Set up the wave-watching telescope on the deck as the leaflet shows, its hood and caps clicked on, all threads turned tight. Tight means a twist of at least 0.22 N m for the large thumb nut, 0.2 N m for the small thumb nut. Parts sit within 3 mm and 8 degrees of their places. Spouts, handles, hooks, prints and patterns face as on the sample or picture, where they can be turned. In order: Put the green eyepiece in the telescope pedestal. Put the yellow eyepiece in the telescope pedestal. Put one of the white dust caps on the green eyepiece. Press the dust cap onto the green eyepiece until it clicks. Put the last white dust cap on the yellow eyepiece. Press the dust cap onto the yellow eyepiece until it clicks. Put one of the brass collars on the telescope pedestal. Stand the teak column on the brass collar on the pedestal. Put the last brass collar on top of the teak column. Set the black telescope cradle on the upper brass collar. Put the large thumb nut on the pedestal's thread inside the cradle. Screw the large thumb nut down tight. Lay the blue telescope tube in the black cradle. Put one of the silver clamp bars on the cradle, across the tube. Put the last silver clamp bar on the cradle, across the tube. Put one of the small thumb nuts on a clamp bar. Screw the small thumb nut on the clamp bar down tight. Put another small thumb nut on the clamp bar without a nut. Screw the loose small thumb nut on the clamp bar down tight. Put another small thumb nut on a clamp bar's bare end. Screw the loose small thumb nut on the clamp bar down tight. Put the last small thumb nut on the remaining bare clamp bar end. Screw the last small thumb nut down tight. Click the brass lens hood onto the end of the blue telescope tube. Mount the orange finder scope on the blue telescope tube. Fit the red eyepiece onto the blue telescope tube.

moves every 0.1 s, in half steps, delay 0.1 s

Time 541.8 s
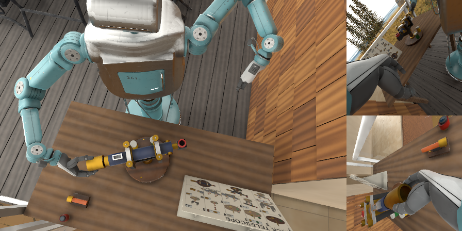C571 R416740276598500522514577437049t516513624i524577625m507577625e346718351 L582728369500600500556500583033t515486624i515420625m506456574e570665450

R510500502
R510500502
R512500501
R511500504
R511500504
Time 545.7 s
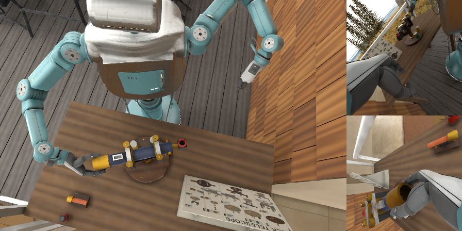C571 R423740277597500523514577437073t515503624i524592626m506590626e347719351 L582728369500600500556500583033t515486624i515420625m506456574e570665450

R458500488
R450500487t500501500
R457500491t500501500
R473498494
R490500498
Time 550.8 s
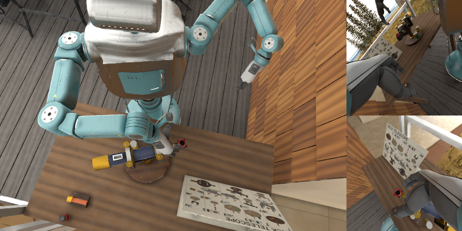C571 R504702299534578552525546414070t515504624i524589626m506589626e409670303 L582728369500600500556500583033t515486624i515420625m506456574e570665450

R531506510449492532500e576424534
R523504503453494528500e562436536
R516500497460496523500e551448534
R510498493466496517500e543458531
R506498493475498513500e530472524
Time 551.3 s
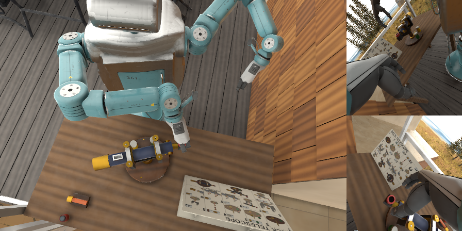C571 R510705300509598516523514404070t515504624i524589626m506589626e428651312 L582728369500600500556500583033t515486624i515420625m506456574e570665450

R505498496484500509500e521482517
hold
R500500500498500501500
hold
hold
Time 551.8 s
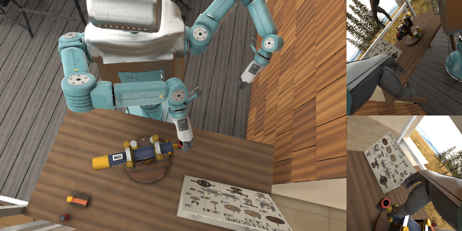C571 R511704298500600500523500403070t515504624i524589626m506589626e432647315 L582728369500600500556500583033t515486624i515420625m506456574e570665450

hold
R500524500t500504500i500497500m500497500e503528488
R500552500t500505500i500496500m500495500e499560474
R500582500t500505500i500496500e505590467
R502594499t500505500i500496500m500495500e505606472
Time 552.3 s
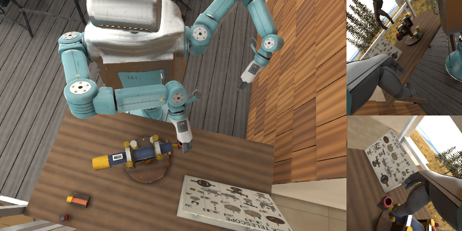C571 R511711298500600500523500403064t515507624i523586626m506586626e433652313 L582728369500600500556500583033t515486624i515420625m506456574e570665450

R501582502498498501500t500505500i500496500m500496500e504594480
R500558500i500498500m500497499e500566489
R500530500t501520497i500491499m500490497e500536496
R500512500t500504500i500498500m500497499
Rt500497500m500501501
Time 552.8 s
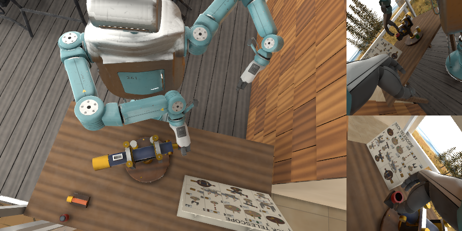C571 R511727298500600500524500403042t516521623i523579625m506577624e433672308 L582728369500600500556500583033t515486624i515420625m506456574e570665450

hold
Rm500503501
hold
hold
R501516497e499522498
R500532496e497544497
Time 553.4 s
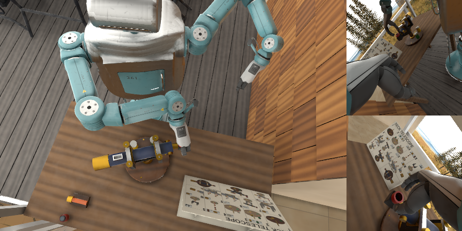C571 R511727298500600500524500403052t515513624i523580626m506581626e433672308 L582728369500600500556500583033t515486624i515420625m506456574e570665450

R499540494502502499500e499554498
R501536493e496550500
R501526493e498534501
R502512495
R501504493
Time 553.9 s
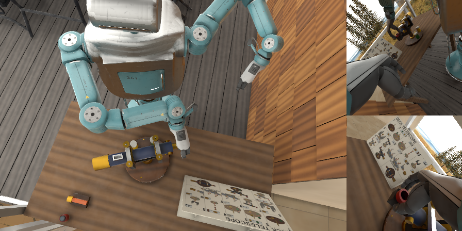C571 R512735297500600501523500403052t515513624i523580626m506581626e433683308 L582728369500600500556500583033t515486624i515420625m506456574e570665450

R501502493
R501500493
R503500492
hold
Rt499503501
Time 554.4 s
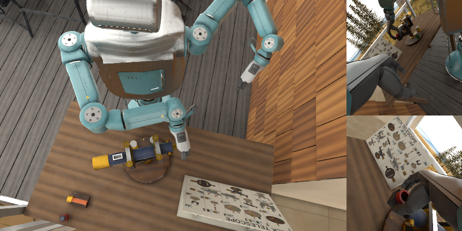C571 R512735295500600500523500403055t515511624i523580626m506581626e433684308 L582728369500600500556500583033t515486624i515420625m506456574e570665450

R499500498
hold
Rt500505500
hold
Rt500506499
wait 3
R501500497t500506500
R502500495
hold
R500500496
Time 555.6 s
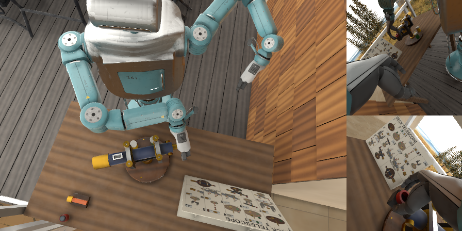C571 R512735295500600500523500403054t515511625i523580626m506581626e433684308 L582728369500600500556500583033t515486624i515420625m506456574e570665450

Rt500507499
Rt500508499
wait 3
Rt500508500
hold
hold
R499496503
R497492508t501508499
R498474505
R499458503
R500452500
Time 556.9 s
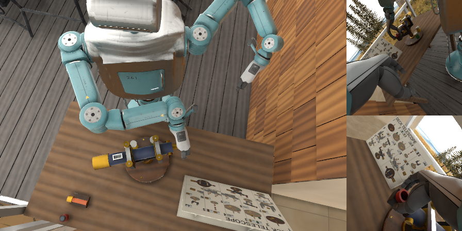C571 R512733296500600500523500403050t515516624i523580626m506581626e433683308 L582728369500600500556500583033t515486624i515420625m506456574e570665450

R500460500t500503500
R501476497t500501500
Rt499495501
Rt499494501
hold
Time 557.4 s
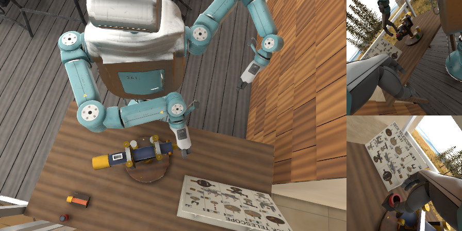C571 R512725296500600500523500403047t516518624i523580626m506581626e433679308 L582728369500600500556500583033t515486624i515420625m506456574e570665450

hold
hold
hold
R481486491500504500500t500506500i500495500m500494500
R459472481500508500500t500511500i500489500m500489500e461478487
R433462469500510500500t501512498i500494499m500494498e437452482
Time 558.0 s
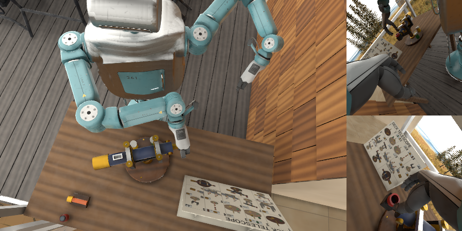C571 R511724295500600500522500403050t515514625i523579626m506580626e432679308 L582728369500600500556500583033t515486624i515420625m506456574e570665450

R417460461500510500500t500501500i500499500m500498500e419452481
R405464455500508500500t500502500i500497500m500497500e409468484
R403474454500508500500t501516496i499490498m500491498
R400484453500510500500t500501500i500498500m500499500
R400494453501510502500t500507498i500497499m500497499
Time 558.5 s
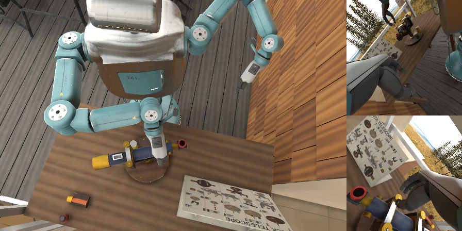C571 R487715284501600500514500401021t516531623i523567624m506567624e412670303 L582728369500600500556500583033t515486624i515420625m506456574e570665450

R399502451501510502500t499493501i501503501m500502501
R399510451501510502500t500495501m500501501e410506510
R400516453500510500500
R403520454500510500500
R403526454500508500500
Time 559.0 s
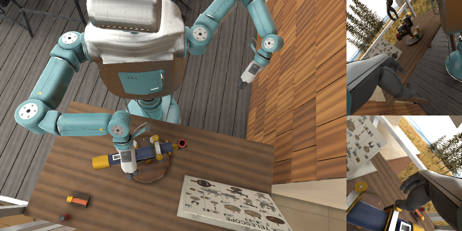C571 R461717271501600500505500400030t515525624i524569625m506569625e389672305 L582728369500600500556500583033t515486624i515420625m506456574e570665450

R404532451501508502500
R404536453498510501500
R405540455498510501500
R408542456500510500500
R408546456500510500500
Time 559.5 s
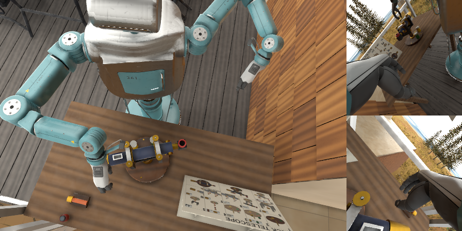C571 R436726259500600500497500400030t515524624i524569625m506569625e370678311 L582728369500600500556500583033t515486624i515420625m506456574e570665450

R410550455500510500500
R410552457498510501500
R413556458500510500500e468516526
R414558460500508500500
R417560461500508500500
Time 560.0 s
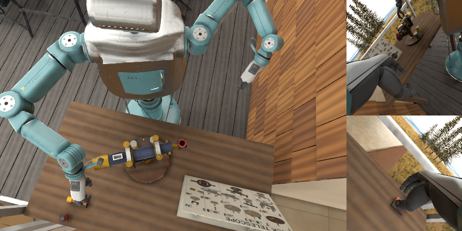C571 R413739248501600500488500401030t515524624i524569625m506569625e359684318 L582728369500600500556500583033t515486624i515420625m506456574e570665450

R419564462498510501500
R425564464498510501500
R433562469498510501500
R455552478
R479538487500504500500
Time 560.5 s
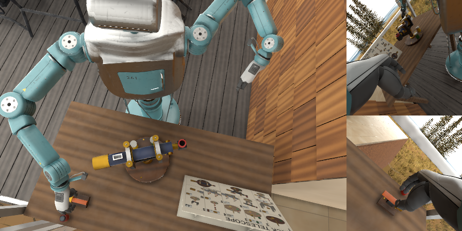C571 R394755239500600500480500402030t515524624i524569625m506569625e357691321 L582728369500600500556500583033t515486624i515420625m506456574e570665450

R494520496
hold
hold
hold
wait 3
R500516500e503500497
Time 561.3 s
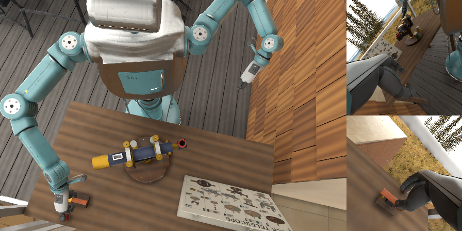C571 R393759238500600500479500402030t515524624i524569625m506569625e357693321 L582728369500600500556500583033t515486624i515420625m506456574e570665450

R500534500
R501546502500502500500
R501546502t500503500i500498500m500497500
R501542502t500505500i500496500m500495500
R503536501i500495500m500495500
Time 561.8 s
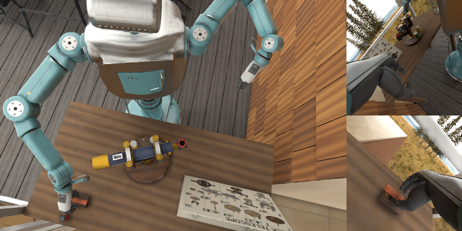C571 R393767238500600500478500402029t515525624i524569625m506569625e359696321 L582728369500600500556500583033t515486624i515420625m506456574e570665450

R500522500t500504500i500495500m500495500
Rt500504500i500495500m500495500
Ri500495500m500495500
Rt499504500i500495500m500495500
Rt499504500i500495500m500495500
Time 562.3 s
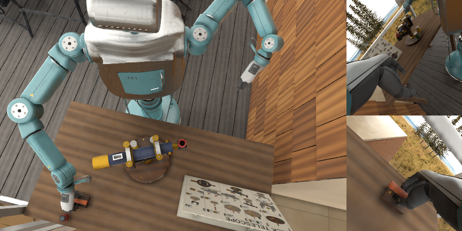C571 R393772238500600500478500402015t516531624i524561625m506561625e360698320 L582728369500600500556500583033t515486624i515420625m506456574e570665450

Rt500504500i500495500m500495500
Rt500499500i500495500m500499500
Rt500505498i499498499m500497498
Rt501514496i498496498m499494497
Rt502522492i498493496m499491495
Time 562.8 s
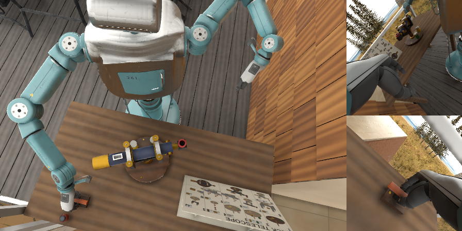C571 R393772238500600500478500402010t515532625i524556626m507557626e360698320 L582728369500600500556500583033t515486624i515420625m506456574e570665450

Rt502522492i498491496m499491495
Ri498490496m499490495
hold
hold
R500478500
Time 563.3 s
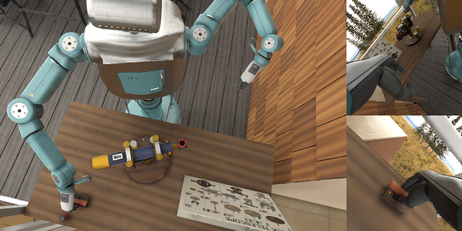C571 R393772238500600500478500402007t515535624i523557625m506557625e360698320 L582728369500600500556500583033t515486624i515420625m506456574e570665450

R503456501
R508446507500496500500
R515450515501492502500
R531442525501490502500e484468507
R545430537500488500500e482464508
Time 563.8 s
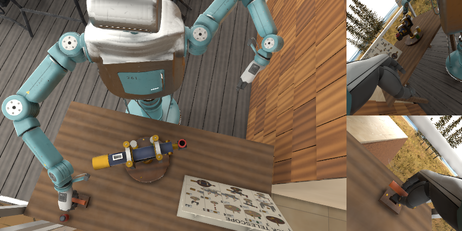C571 R394763240500600500481500402007t515535624i523557625m505557625e358694321 L582728369500600500556500583033t515486624i515420625m506456574e570665450

R555422543500486500500e484466507
R556422547502486499500e487470506
R556422547502486499500e494468501
R556424547500486500500
R559424548500486500500
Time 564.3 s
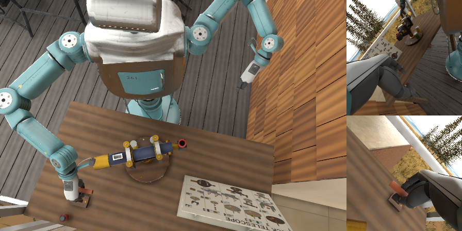C571 R407743250500600500492500400007t515535624i523557625m505557625e354686323 L582728369500600500556500583033t515486624i515420625m506456574e570665450

R562424549502486499500
R562426551502486499500
R562428551502486499500t501519493
R563432553500486500500
R566434554500486500500e526466480
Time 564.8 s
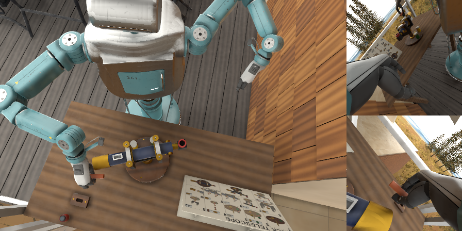C571 R423724264500600499505499400007t515535624i523557625m505557625e355679321 L582728369500600500556500583033t515486624i515420625m506456574e570665450

R569442557503486501500e533462476
R570454558503486501500
R566482554500486500500
R553510544500486500500
R532530527502490499500
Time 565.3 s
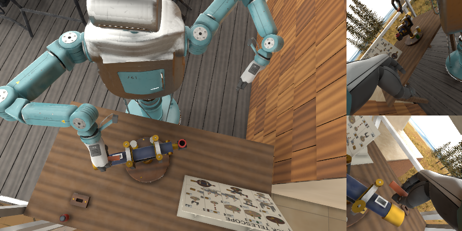C571 R439712277500600500516500401007t515535624i523557625m505557625e364672315 L582728369500600500556500583033t515486624i515420625m506456574e570664450

R514534511502494499500
R503524503
hold
hold
hold
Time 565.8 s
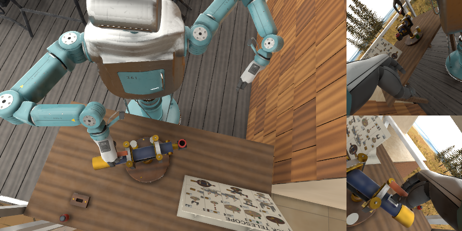C571 R444718282500600500522500402007t515535624i523557625m505557625e366675314 L582728369500600500556500583033t515486624i515420625m506456574e570664450

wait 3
R500502500497498499500
R500504504493494499500
R500506504494494501500
R501508502496496500500
R501510502
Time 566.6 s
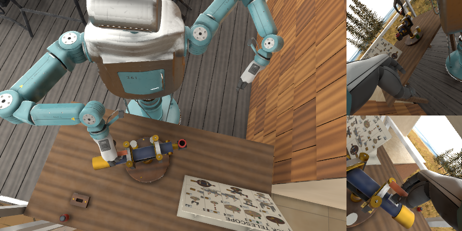C571 R444718282500600497525497403007t515535624i523557625m505557625e365676314 L582728369500600500556500583033t515486624i515420625m506456574e570664450

R500510500
R500510500
R500512500
R500512500
R500512500t500519493
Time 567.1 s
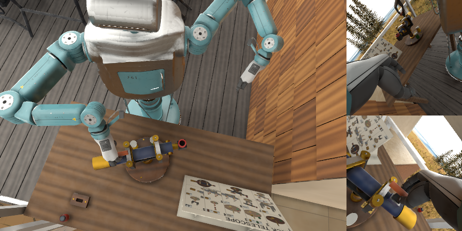C571 R445721282501600496525496403007t514535624i523557625m505557625e364677315 L582728369500600500556500583033t515486624i515420625m506456574e570664450

R500512500
R500498500
hold
R499494498
hold
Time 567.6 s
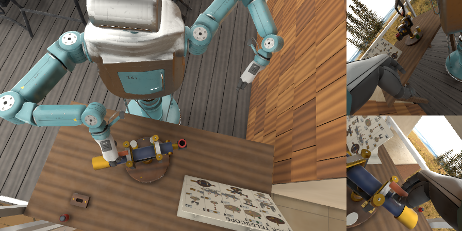C571 R444722282500600496525496403007t514535624i523557625m505557625e364678315 L582728369500600500556500583033t515486624i515420625m506456574e570664450

hold
hold
R500498500t501522491i499488495m500488494
R500502500t501524490
R500508500i498488495
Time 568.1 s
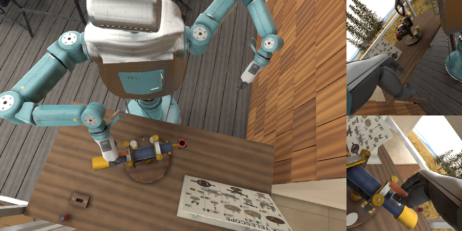C571 R444722282501600496525496403006t514535624i524557625m506557625e364678315 L582728369500600500556500583033t515486624i515420625m506456574e570664450

R500512500
R500514500t502524490
hold
R498508501
hold
